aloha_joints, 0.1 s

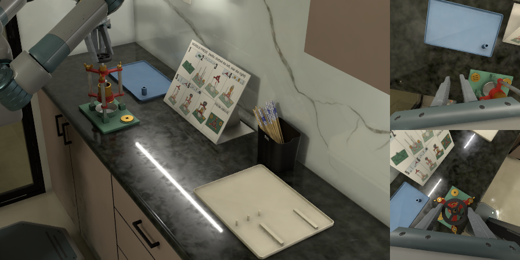R joints 124 -1 -105 97 115 -90 154, 507 56 278, 13 -28 -95, -91 -42 0, 78. L joints 105 49 -98 107 -79 91 -103, 581 279 197, 0 0 -100, 34 -94 0, 31. Torso joints 669. Base. Camera -241 -1807 1140, 46 72 -52, 85 -53 1
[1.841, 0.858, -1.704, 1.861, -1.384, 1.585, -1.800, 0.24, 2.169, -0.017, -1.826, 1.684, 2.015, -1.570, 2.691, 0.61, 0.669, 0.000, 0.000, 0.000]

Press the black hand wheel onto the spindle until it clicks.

[1.841, 0.859, -1.704, 1.862, -1.384, 1.585, -1.801, 0.24, 2.165, -0.019, -1.829, 1.686, 2.012, -1.566, 2.695, 0.53, 0.669, 0.000, 0.000, 0.000]
